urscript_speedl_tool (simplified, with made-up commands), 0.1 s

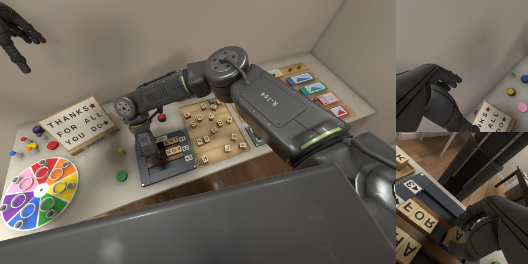R -153 534 200, 0 100 0, 34 0 -94, 22, tips 13 22 104, 20 56 105, 6 56 105, -9 36 47, -18 35 42. L -345 199 297, 0 100 0, 22 0 -98, 81, tips 13 10 103, 18 -89 104, 3 -90 105, -11 -90 102, -24 -88 86. Base. Head -13 61. Camera 592, 0 88 48, 100 0 0

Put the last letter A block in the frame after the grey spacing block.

right: speedl(in_tool([0.010, -0.003, 0.024, 0.00, 0.00, 0.00]), a=5)
right: rq_move(233)
right: set_thumb([0.000, 0.000, 0.000])
right: set_index([0.000, 0.000, 0.000])
right: set_middle([0.000, 0.000, 0.000])
right: set_ring([0.000, 0.000, 0.000])
right: set_little([0.000, 0.000, 0.000])
left: speedl(in_tool([0.000, 0.000, 0.000, 0.00, 0.00, 0.00]), a=5)
left: rq_move(0)
left: set_thumb([0.000, 0.000, 0.000])
left: set_index([0.000, 0.000, 0.000])
left: set_middle([0.000, 0.000, 0.000])
left: set_ring([0.000, 0.000, 0.000])
left: set_little([0.000, 0.000, 0.000])
set_base([0.000, 0.000, 0.00])
set_head([0.00, 0.00])
